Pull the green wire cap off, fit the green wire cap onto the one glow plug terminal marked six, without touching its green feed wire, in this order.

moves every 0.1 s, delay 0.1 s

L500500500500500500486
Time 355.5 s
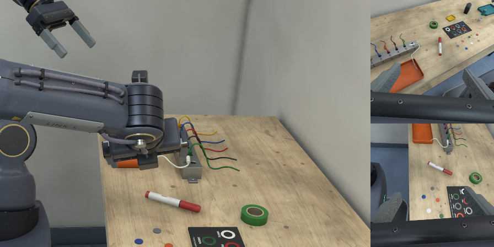C522 R494610477506566575597479511110e424551398 L446593577571562467458499409110e371558526

L506504504498501500500
L515512509494503500473
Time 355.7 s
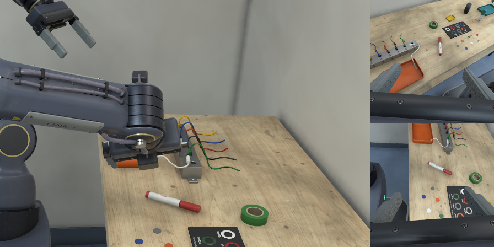C522 R494610477506566575597479511110e424551398 L447593577571562467458499409110e371558526

L526519515491503501500
L532524518490503502473
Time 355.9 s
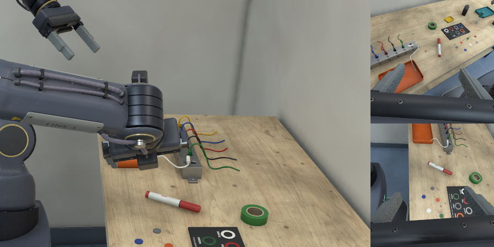C522 R494610477506566575597479511110e424551398 L451596580570560461456494410089e374557531

L537527518490502503500
L539529517492500504485
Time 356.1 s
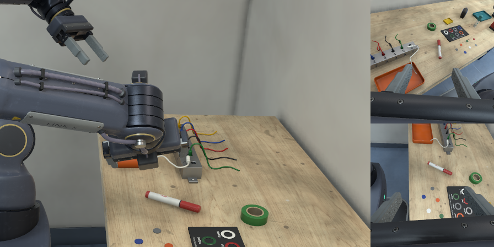C522 R494610477506566575597479511110e424551398 L458602584568558455454486412069e382554539

L539529514495498506500
L540529512497497507486
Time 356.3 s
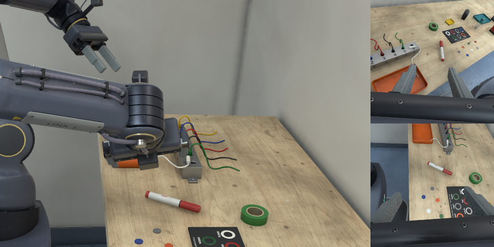C522 R494610477506566575597479511110e424551398 L467608588566558452455479413055e393551547

L542529508499495508500
L543530504501494509486
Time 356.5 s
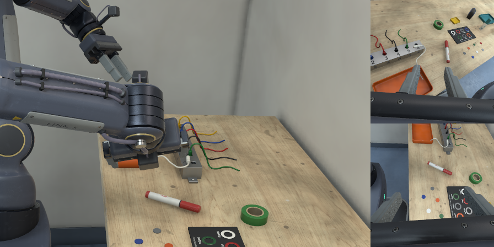C522 R494610477506566575597479511110e424551398 L475615590564560452458475413041e404550552

R499499499 L543529498504492510500
L541528493506490512485
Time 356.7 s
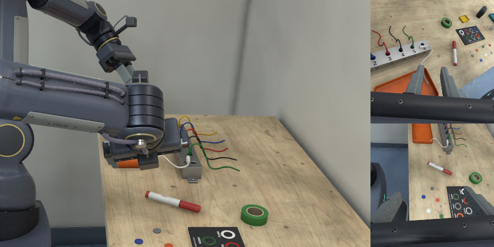C522 R494611477506566575597479511110e424551398 L485622591561566456464473411028e411551555

L537525489507490512500
L533522486508489512486
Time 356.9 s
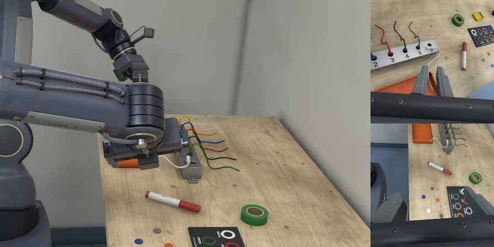C522 R494610477506566575597479511110e424551398 L494628589557573463473474407013e415551556

L528519483509489512500
L525516482510489512500
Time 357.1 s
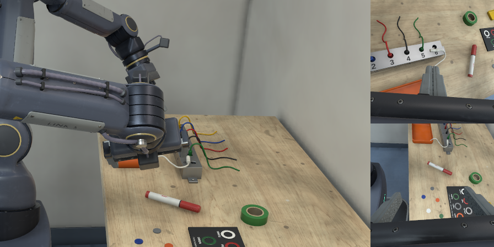C522 R494610477505566575597479511110e424551398 L501633586553580472483477404000e417551556

L521515482510490512500
L519515481511490512500
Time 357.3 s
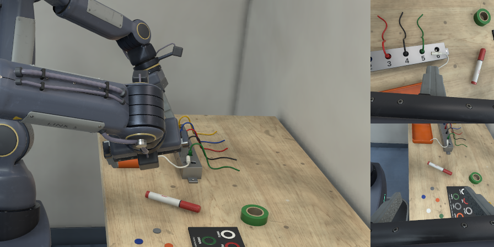C522 R494610477506566575597479511110e424551398 L506637582547587482492483402000e418551556

L516514483511490511500
L513515484510490511500
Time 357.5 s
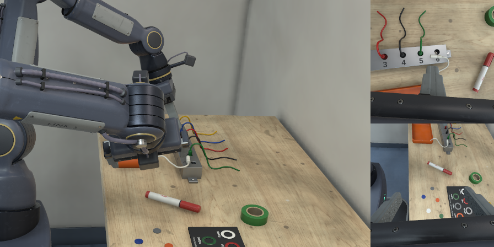C522 R494610477505566575597479511110e424551398 L510640578539592492500491400000e422551556

L511516487507492508500
L509516491
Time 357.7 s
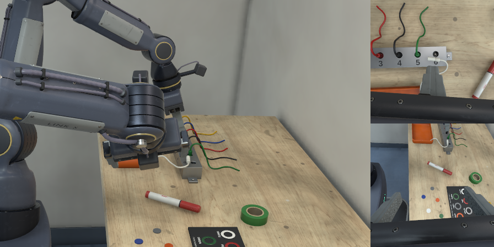C522 R494610477505566575597479511110e424551398 L513644575532595501508498400000e427551554

L505512495501499501500
L501505498
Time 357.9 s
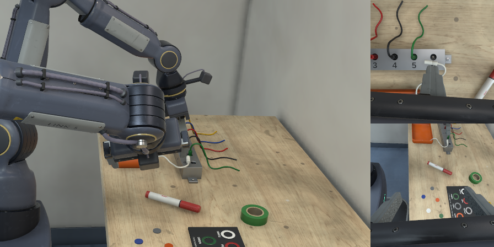C522 R494610477505566575597479511110e424551398 L515647574531595503510500400000e431552553

hold
hold
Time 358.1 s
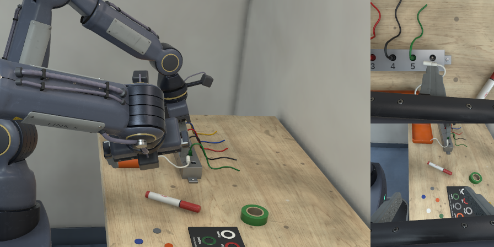C522 R494610477505566575597479511110e424551398 L516648573530595503510500400000e433552553

hold
hold
L498499500
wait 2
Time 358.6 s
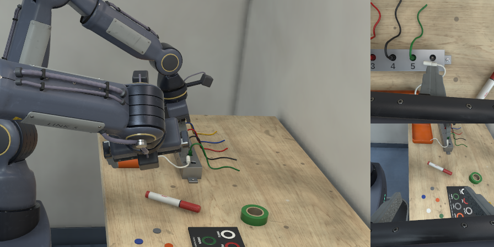C522 R494610477505566575597479511110e424551398 L516648574530595503510500400000e433552553

hold
L504502500
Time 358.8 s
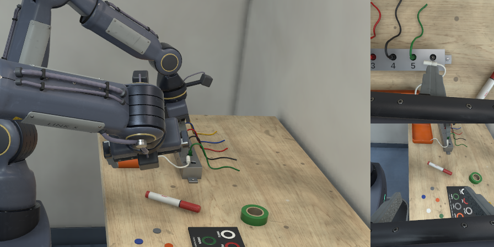C522 R494610477505566575597479511110e424551398 L515648574530595503510500400000e433552553

L510506502
L514510503
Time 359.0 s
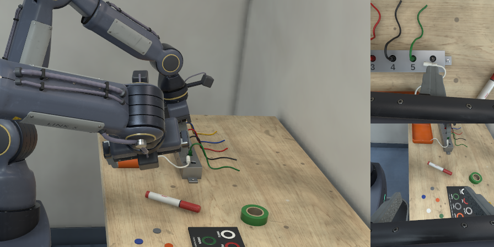C522 R494610477505566575597479511110e424551398 L517649574530595503510500400000e434552553

L514513503500500499500
L511514502
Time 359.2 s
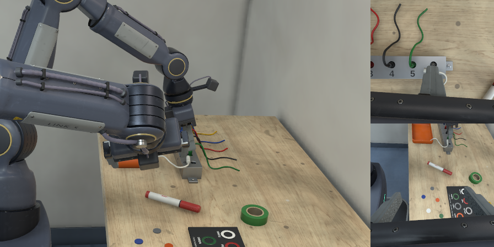C522 R494610477505566575597479511110e424551398 L520651575530595503510500400000e438553553

L508513502
L504512500
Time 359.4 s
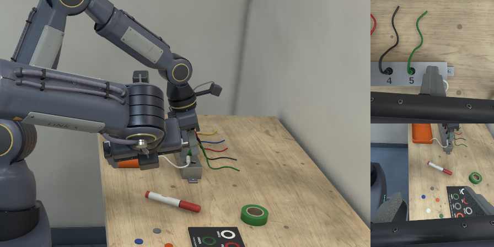C522 R494610477506566575597479511110e424551398 L522655575531595503510500400000e442554553

L499509500
L495504499
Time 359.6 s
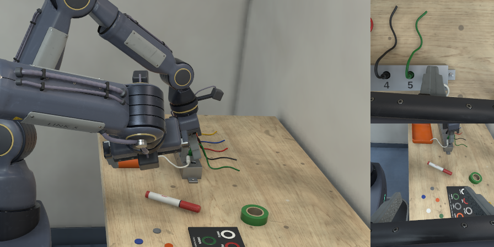C522 R494610477505566575597479511110e424551398 L523657575531595503509500400000e445555553

L493501499
L493499498
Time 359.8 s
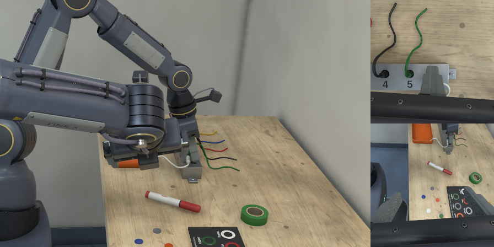C522 R494610477505566575597479511110e424551398 L522658575531595503509500400000e445555553

L493499498
L495500499
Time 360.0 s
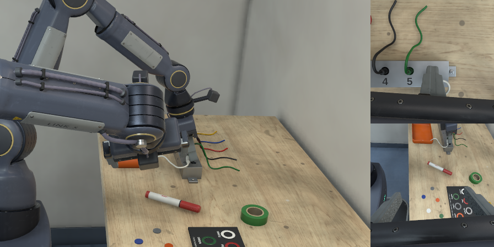C522 R494610477505566575597479511110e424551398 L521658575531595503509500400000e444555553

L497500500
hold
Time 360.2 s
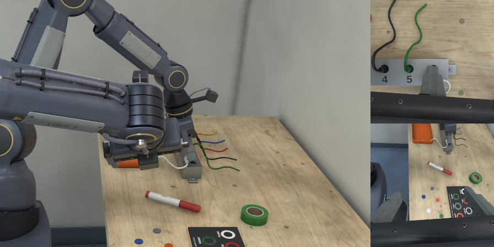C522 R494610477505566575597479511110e424551398 L520658575531595503509500400000e443555553

L499499500
hold
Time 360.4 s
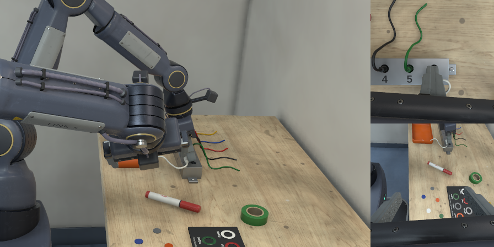C522 R494610477505566575597479511110e424551398 L520658575531595503510500400000e443555553

hold
L497489500500500501532
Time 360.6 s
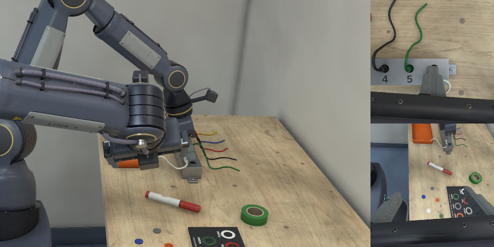C522 R494610477505566575597479511110e424551398 L520658575531595503510500400000e443555553

L495477501500501503500
L491469506500501504500
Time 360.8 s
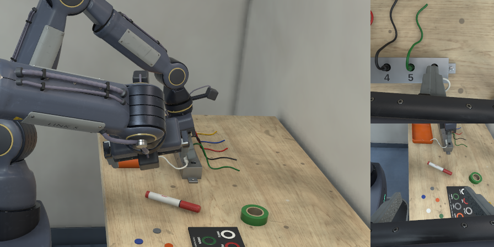C522 R494610477505566575597479511110e424551398 L519655575530595503509500400000e442554553

L489470511499501505500
L492482518499501505500
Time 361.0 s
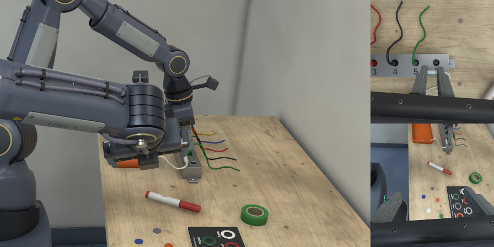C522 R494610477505566575597479511110e424551398 L518648577527596503509500400023e438553553

L497497522500501504500
L500507518500501503500
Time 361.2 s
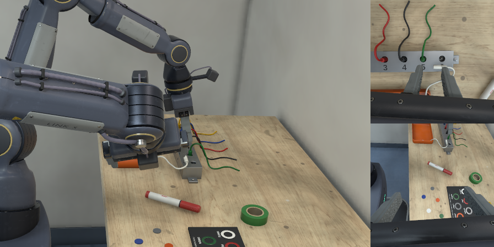C522 R494610477505566575597479511110e424551398 L516646581523597502508500400032e437553553

L501510509500500502500
L501506503
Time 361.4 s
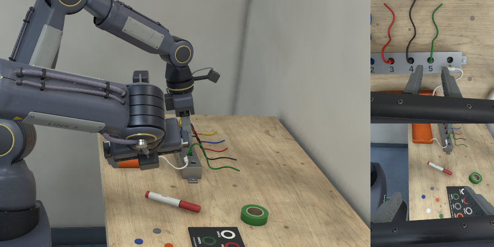C522 R494610477505566575597479511110e424551398 L517648584521598501507500400032e440554554

hold
hold
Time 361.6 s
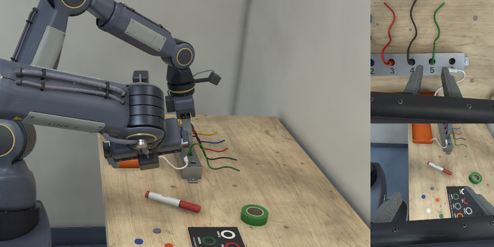C522 R494610477505566575597479511110e424551398 L517649585521598501507500400032e442555554

L502509500500500500493
L504518500
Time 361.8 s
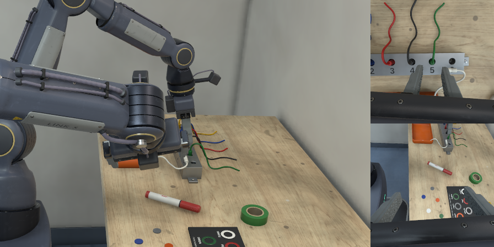C522 R494610477505566575597479511110e424551398 L517649585521598502508500400032e442555554

L504520500500499500500
L502516500
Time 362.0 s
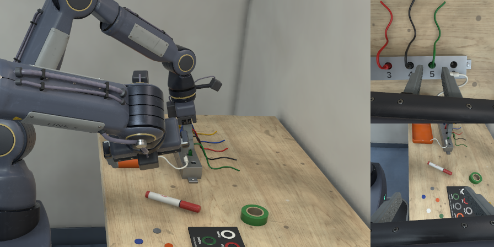C522 R494610477505566575597479511110e424551398 L518654585521598501508500400032e445556555

L501510500
L500507500
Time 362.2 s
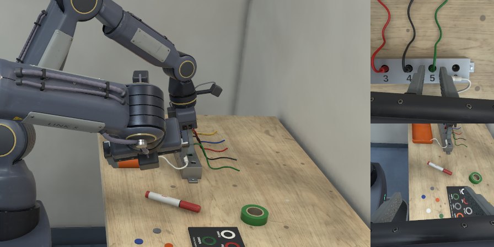C522 R494610477505566575597479511110e424551398 L519657585521598502508500400025e447557555

hold
hold
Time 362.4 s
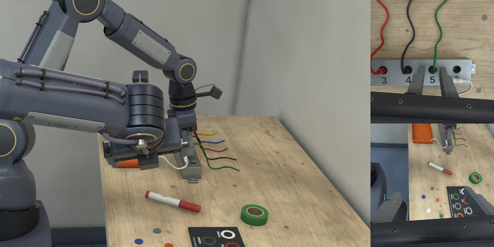C522 R494610477505566575597479511110e424551398 L519659585521598502508500400025e448558555

L499499499
L499499499500500500475
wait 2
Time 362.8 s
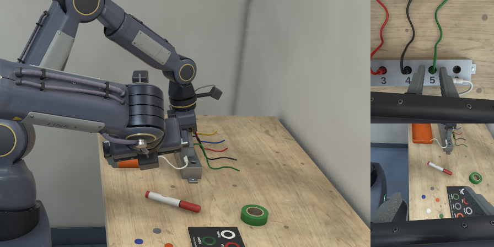C522 R494610477505566575597479511110e424551398 L519659585521598502508500400025e448558555

hold
hold
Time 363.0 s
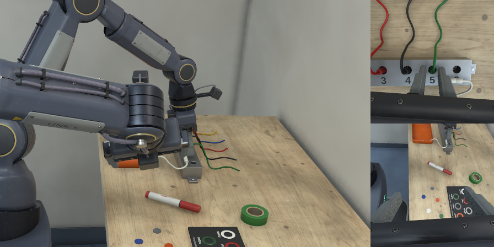C522 R494610477505566575597479511110e424551398 L519659585521598502508500400013e448558555

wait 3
L499497500
L499495500
